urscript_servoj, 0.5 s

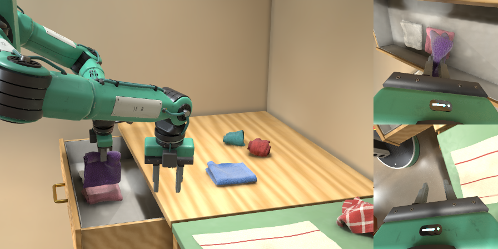R joints 74 80 -91 111 90 -71 -49, 470 -432 320, -2 17 -99, 98 -18 -5, 40. L joints 57 32 -100 115 52 -104 89, 386 174 187, 0 43 -90, 0 -90 -43, 15. Torso joints 750. Base. Camera 203 -1596 846, 25 92 -30, 97 -26 0
servoj([1.2951, 1.3880, -1.5960, 1.9332, 1.5717, -1.2396, -0.8609]) # right
rq_move(161) # right
servoj([1.0023, 0.5632, -1.7442, 2.0105, 0.9127, -1.8151, 1.5566]) # left
rq_move(221) # left
set_torso([0.750])
set_base([0.000, 0.000, 0.0000])

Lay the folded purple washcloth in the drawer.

servoj([0.9427, 0.4684, -1.7864, 1.8627, 0.8577, -1.8115, 1.5588]) # left
rq_move(232) # left
set_base([0.000, 0.000, -0.0004])
